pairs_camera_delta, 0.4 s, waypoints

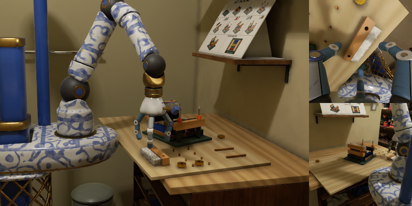R -8 123 1232, -3 98 21, -91 6 -40, 93, tips 0 -55 147, 47 28 147, -47 27 147. Base. Camera 445, 3 -98 -20

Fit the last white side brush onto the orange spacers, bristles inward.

position x=-2 y=+30 z=+0 rotation rx=-0.5 ry=+1.7 rz=+0.3 grip=+1 thumb thumb_x=+0 thumb_y=+1 thumb_z=+0 index index_x=-1 index_y=-1 index_z=+0 middle middle_x=+0 middle_y=+0 middle_z=+0 | base forward=+0 left=+0 turn_left=+0.0
